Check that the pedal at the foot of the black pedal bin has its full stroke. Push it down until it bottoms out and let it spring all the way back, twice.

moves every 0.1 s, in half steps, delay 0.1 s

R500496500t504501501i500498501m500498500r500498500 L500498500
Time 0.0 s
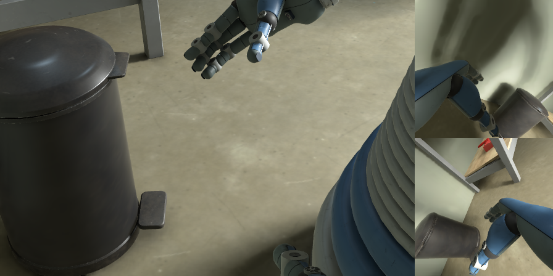C537 R506649509442534426437539567153t526483696i537667699m507668700r478668694e526525518 L501627352451535580587513548154t526517696i537333699m507332700r478331694e551513296

Rt497505501i501503499m500485502r500487503
R500496500t495521503i501497501m499485501r498485503
Rt492535505i501496501m497487501r494485503
Rt495537503m498485500r494485502 L502496500
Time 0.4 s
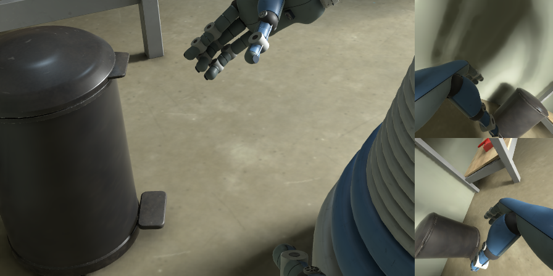C537 R506648509442534426437539567130t522502700i538664699m506653701r475653697e526525518 L501627352451535580587513548154t526517696i537333699m507332700r478331694e551513296

Rt500537500i500496501m501485500r496485501
Rt504536497i500494501m503485499r499485501
Rt506535494i499494501m503485498r500485500
Rt507533492i500494501m501486498r501485499
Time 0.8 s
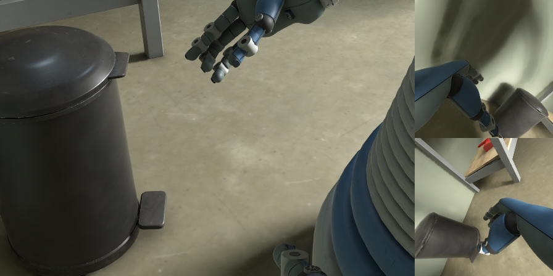C537 R506648509442534426437539567070t524549699i538657701m507634700r472634698e526525518 L501627352451535580587513548154t526517696i537333699m507332700r478331694e551512296

Rt507531490i500494501m500486497r502485499
Rt506530489i500494501m500486497r502486498
Rt506528486i500495500m500486496r502486498
Rt506527485i500496500m500487496r502486497
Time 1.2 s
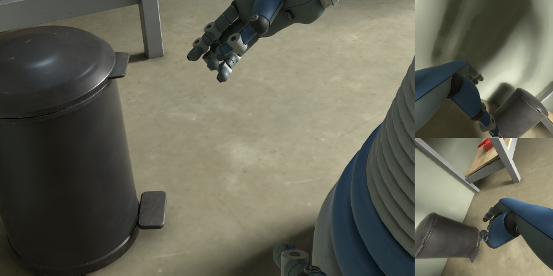C537 R506648509442534426437539567019t532588685i538650702m508615696r474615696e526525518 L501627352451535580587513548154t526517696i537333699m507332700r478331694e551512296

Rt506524484i500496500m500487495r502486497
Ri500495500m501487495r502486496
Ri500495500m501487494r502487496
Ri500496500m500488494r502487495
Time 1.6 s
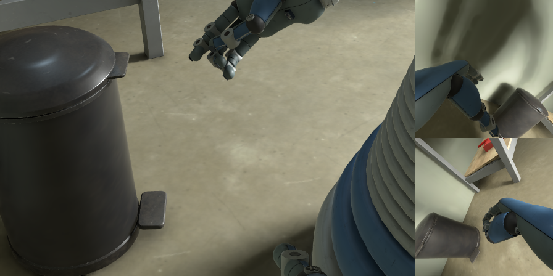C537 R506648509442534426437539567000t538611670i538644702m508599689r476597691e526525518 L501627352451535580587513548154t526517696i537333699m507332700r478331694e551512296

R502494500i499496500m500488494r502487495
Ri499496499m500488493r501487494
Ri500496499m500489492r501488494
Rt500499501i500496499m500489492r502488493
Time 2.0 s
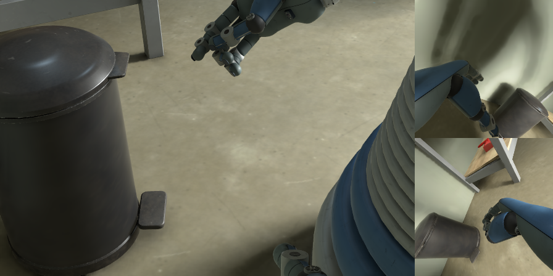C537 R506648509442535426437539567000t538612669i537639701m508583680r478581684e526525518 L501627352451535580587513548154t526517696i537333699m507332700r478331694e551512296

Rt500499502i500495499m500490492r502488493
Rt499498502i500495499m501490491r502489492
Rt499499502i500496499m501491491r501489492
R500498496502500500500t499499502m502491491r501490492
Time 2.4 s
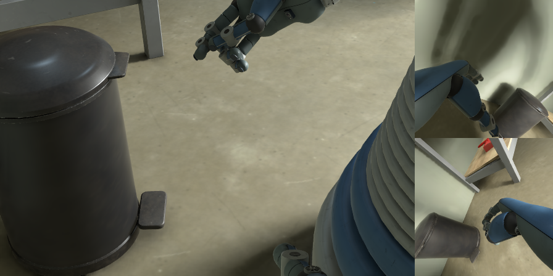C537 R506648509442534426437539567000t537610671i537633700m509570669r481566674e526525518 L501627352451535580587513548154t526517696i537333699m507332700r478331694e551512296

R495502484510496501500i500499500m500492491r501490491
R492508471520492500500m500492491r501490491
R486512453530486502500m500492490r502491491
R483514443538484499500m500493490r501491490
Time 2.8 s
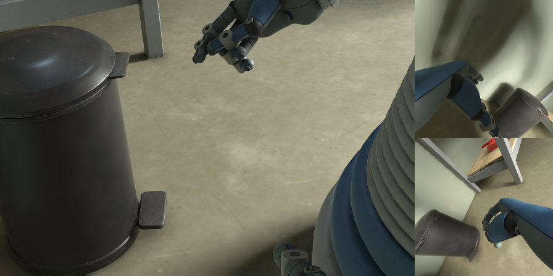C537 R505650505445542428435533568000t537609673i537632700m509560658r482553663e523524516 L501627352451535580587513548154t526517696i537333699m507332700r478331694e551512296

R481516433542480501500m500493490r501492490
R480518431542480501500m500494490r501492490
R482518431542480501500t501501496m500494489r501493490
R480518431542480501500t497495502m500494489r501493489
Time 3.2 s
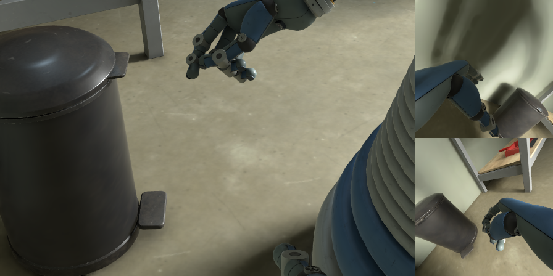C537 R502654495453559435427516566000t541612670i537632700m510555650r484543650e515522508 L501627352451535580587513548154t526517696i537333699m507332700r478331694e551512296

R480518429542480501500t496493504m500494490r501494489
R480518429542480501500t496494503m500494489r501496491
R482520429542480499500m500495489r501498493
R482520429544480498500t498498500m500495489r500500495
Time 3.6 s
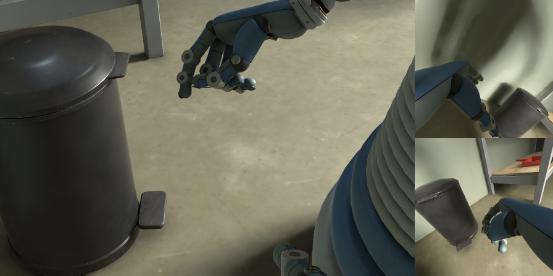C537 R500659483460575447419500559000t539608671i537632700m510549639r485537638e508521498 L501627352451535580587513548154t526517696i537333699m507332700r478331694e551512296

R482520429544480500500t499501498m500496490r500500495
R482520427544480500500t500503497m500498491r500500496
R484520427542480501500m500499493r500501496
R484520427542480501500t499503497m500500493r500501496
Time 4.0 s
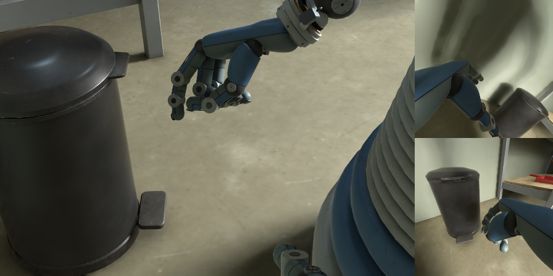C537 R497664472466587464413486547000t539609670i537632700m510548630r485538632e504521485 L501627352451535580587513548154t526517696i537333699m507332700r478331694e551512296

R484522427542480499500m500500494r500501496
R484522427542480499500t500502497m500501495r500501496
R482520431540482499500t500502497m500501495r500501496
R487518439538484499500t500502497m500501495r500501496
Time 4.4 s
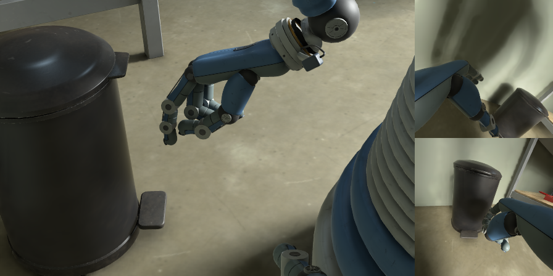C537 R494668461470594482408477532000t539611666i537632700m510549624r485539626e502521471 L501627352451535580587513548154t526517696i537333699m507332700r478331694e551512296

R490514449532486501500t500502497m500501495r500501496
R493510460524490500500m500502496r500501496
R496504476514494501500m500502496r500501496
Rt500501499m500502496r499501496
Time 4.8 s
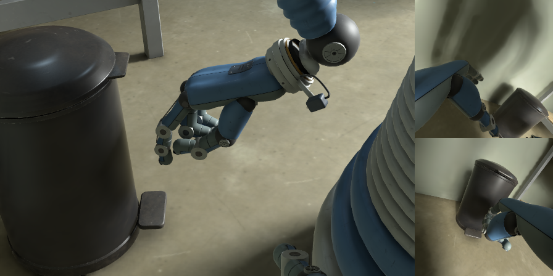C537 R493671455471596496406473522000t539613664i537632700m510551620r485540621e503522462 L501627352451535580587513548154t526517696i537333699m507332700r478331694e551512296

Rm500502496r499502496
Rm500502496r500502496
Rm500502496r500502496
Rm500502496r500502496
R496508500m500502496r500502496
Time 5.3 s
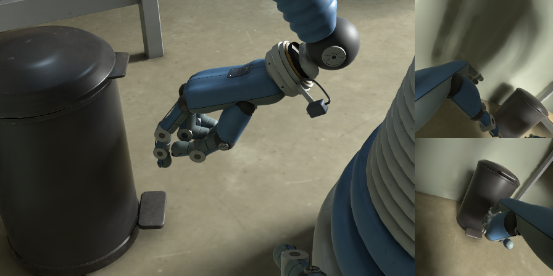C537 R492671455471596496406472521000t539614663i537632700m509555614r484543615e503522461 L501627352451535580587513548154t526517696i537333699m507332700r478331694e551512296

R486522499m500502496r500502496
R476544498500498500500m500502496r500502496
R468560499m500502497r499502497
R468574499m500503497r499502497
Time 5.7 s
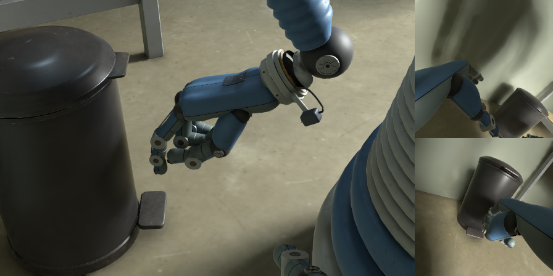C537 R489678454471596496406472521000t539614663i537632700m509558610r484546610e507526461 L501627352451535580587513548154t526517696i537333699m507332700r478331694e551512296

R468578499m500503497r499502497
R478574500m500503497r500502497
R486560501m500503497r500503497
R496548500m500503497r500503497
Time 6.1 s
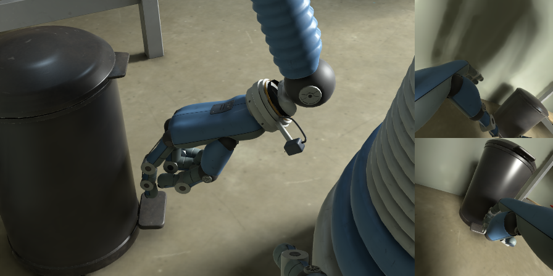C537 R484691454471596495406473521000t539614663i537632700m509561606r483549606e517534461 L501627352451535580587513548154t526517696i537333699m507332700r478331694e551512296

R498538500m500503497r500503497
R502534500r500503497
R502530500r500503497
R506540500r499503497
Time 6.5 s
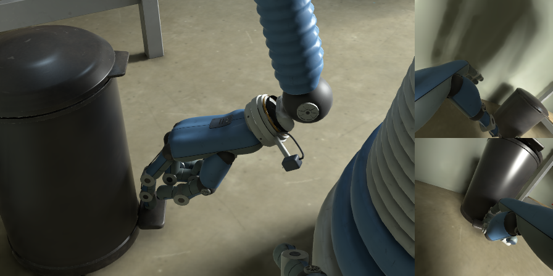C537 R484697454469595496407470520000t539614663i537633699m509564603r483553601e525539460 L501627352451535580587513548154t526517696i537333699m507332700r478331694e551512296

R504546502i500498501r499503497
R504550502i501497502r499503497 L500498500
R504552502i501494502r500503497
R504544502i501494502r500503497
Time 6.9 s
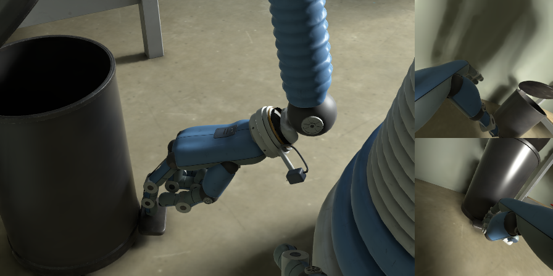C537 R484702454466594496408468520000t539614663i537633700m509564603r482557597e537545460 L502627352451535580587513548154t526517696i537333699m507332700r478331694e551512296

Ri501493501r500503497
Ri500493500
Ri500495499
Ri499498499
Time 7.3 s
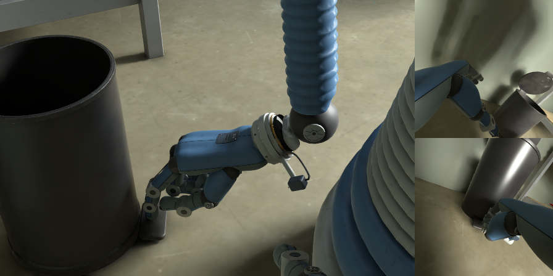C537 R484703454464593496408466521000t539614663i538632700m509564603r482560595e543548460 L501627352451535580587513548154t526517696i537333699m507332700r478331694e551512296

Ri499499499
R504520500i498497499
R502516502i498495500
R502502502i499492501
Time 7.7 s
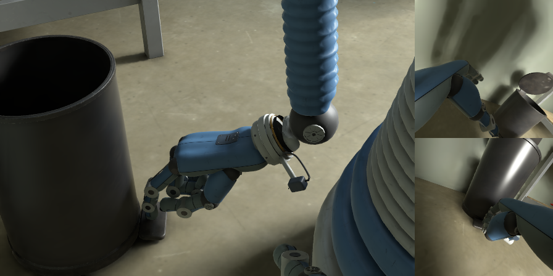C537 R484704454465594496408466520000t539614663i536634699m509564603r482560595e543548460 L501627352451535580587513548154t526517696i537333699m507332700r478331694e551512296

R502488502
R500474502i501492502
R500462502i501492501
R496454502i502498501
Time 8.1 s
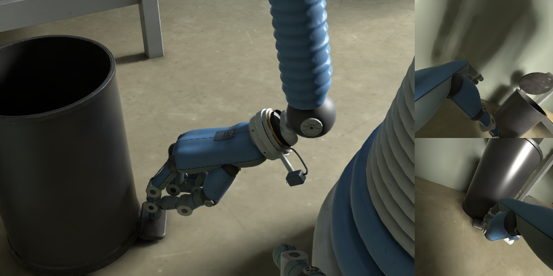C537 R484701454469595496407470520000t539613663i537627701m509564603r482560595e531543460 L501627352451535580587513548154t526517696i537333699m507332700r478331694e551512296

R498454500i502503499
R498462500i502506498
R498468502i500506498
R498476502
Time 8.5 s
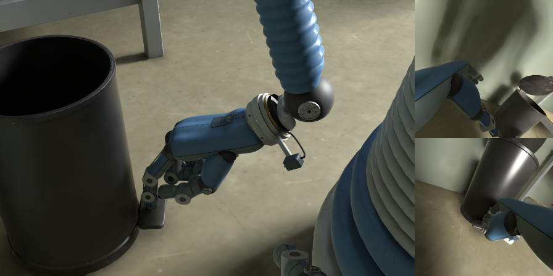C537 R484694454470595496406472521000t539613663i539632699m509564603r482560595e521537460 L501627352451535580587513548154t526517696i537333699m507332700r478331694e551512296

R500482500i498501501
Ri499499501
hold
R502502502
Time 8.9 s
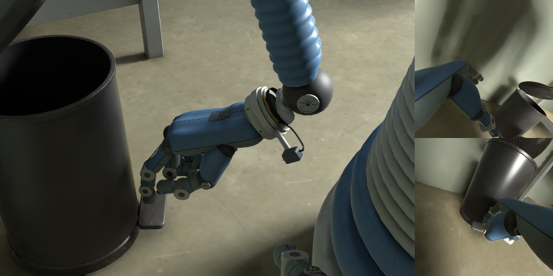C537 R484692454471596496406472521000t539613663i537632700m509564603r482560595e518535460 L501627352451535580587513548154t526517696i537333699m507332700r478331694e551512296

R502510502
R502520500
R500526500
R502530500
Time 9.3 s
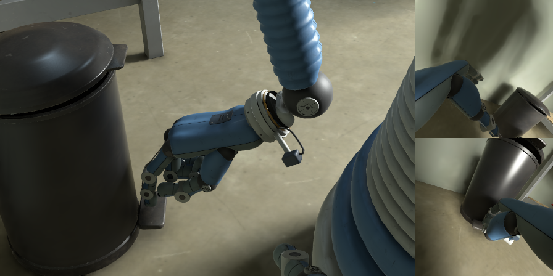C537 R484696454471596496406472521000t539613663i537632700m509564603r482560595e522537460 L501627352451535580587513548154t526517696i537333699m507332700r478331694e551512296

R502532500
R504542500i500498500
R504546502i500497501
R504544502i500495501
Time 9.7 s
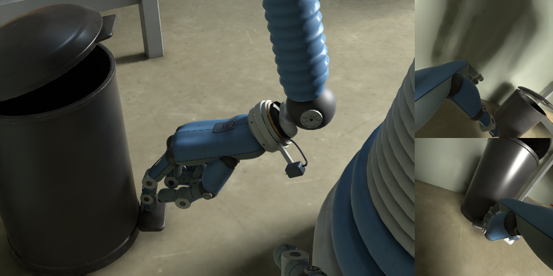C537 R484699454467594496407468520000t539613663i537633699m509564603r482560595e531543460 L502627352451535580587513548154t526517696i537333699m507332700r478331694e551512296

R504538502i500495502
R502530502i500493502
R502522502i500492501
R502516500i499491499
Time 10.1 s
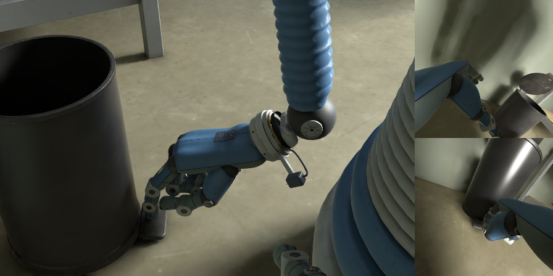C537 R484703454467594496407468520000t539613663i537632701m509564603r482560595e538546460 L501627352451535580587513548154t526517696i537333699m507332700r478331694e551512296

R504512500i499496499
R504500500i499499499
R506486502i500499499
R502470502
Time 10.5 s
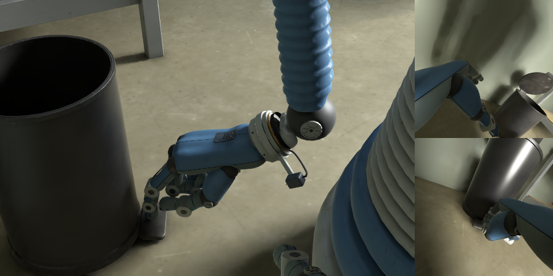C537 R484703454468595496407470520000t539613663i536632700m509564603r482560595e536545460 L501627352451535580587513548154t526517696i537333699m507332700r478331694e551512296

R498456500i501498499
R496448500i501500500
R498444498i501501500
R500438500i501503501
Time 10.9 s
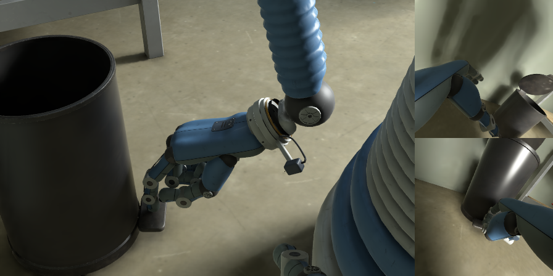C537 R484695454470595496406471521000t539613663i538631699m509564603r482560595e522538460 L501627352451535580587513548154t526517696i537333699m507332700r478331694e551512296

R508430501i500502501
R526414500i499501501e423442510
R546400500i499499500
R562404499
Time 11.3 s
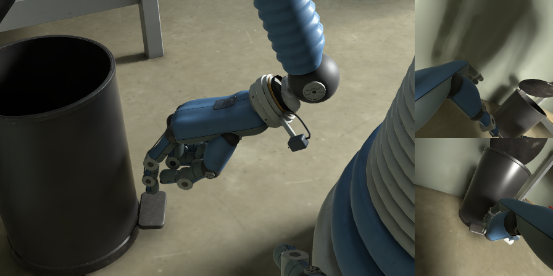C537 R488682454471596496406472521000t539613663i537633700m509564603r482560595e509528461 L501627352451534580587513548154t526517696i537333699m507332700r478331694e551513296

R564422499
R546452500
hold
hold
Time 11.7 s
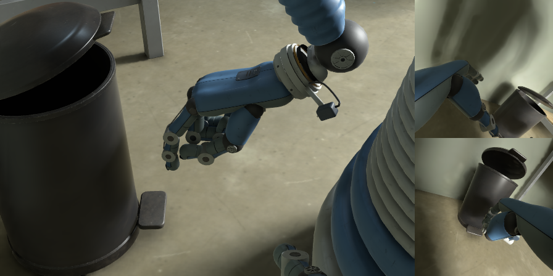C537 R496672454471596496406472521000t539613663i537632700m509564603r482560595e505524461 L501627352451535580587513548154t526517696i537333699m507332700r478331694e551512296

hold
R504492500t499495504i500494500m500498504r500498504
R522476500t488429534i500491500m499510562r499506560
R540456501t489411534i500501500m498565595r496572598
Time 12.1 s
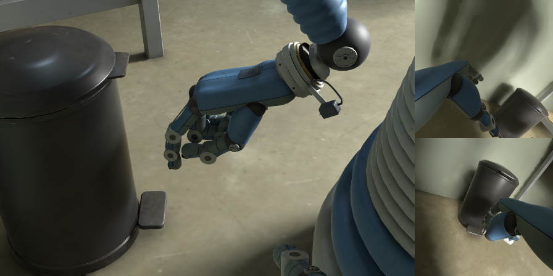C537 R497671454471596496406472521000t536599675i537627700m506560618r483555609e504523461 L501627352451535580587513548154t526517696i537333699m507332700r478331694e551512296

R550448500t490422524i500513500m501567579r495581584
R544452498t496445505i498519500m502564535r498572536
R528470498t498461500i499521500m497537506r501536503
R514484499t499465498i500520500m499530502r500532500
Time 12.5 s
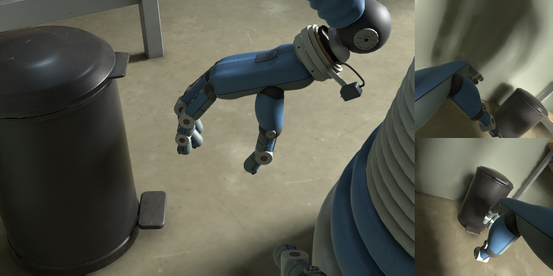C537 R505663454471596496406472520108t526507699i537647700m509635699r478639693e502522461 L501627352451535580587513548154t526517696i537333699m507332700r478331694e551512296

Rt500476498i500516500m498530500r500529500
Rt500486498m499522500
Ri500507499r500507500
Rm500504500
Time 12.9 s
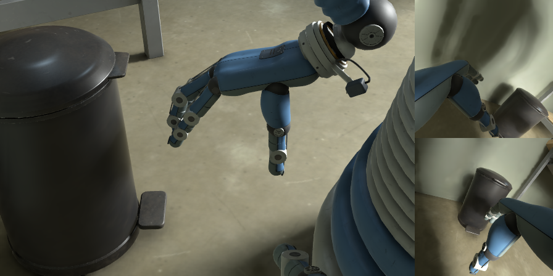C537 R505663454471596496406472521153t526482696i537664699m507667700r478668694e502522461 L501627352451535580587513548154t526517696i537333699m507332700r478331694e551512296

Ri500503499
hold
hold
hold
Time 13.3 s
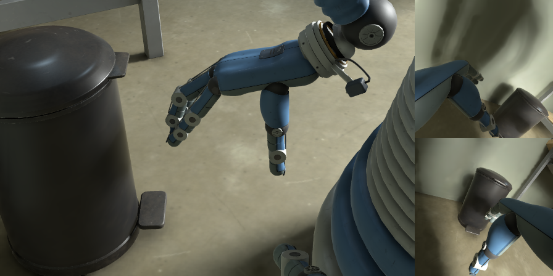C537 R505663454471596496406472521153t526482696i537665699m507667700r478669694e502522461 L501627352451535580587513548154t526517696i537333699m507332700r478331694e551512296

hold
hold
hold
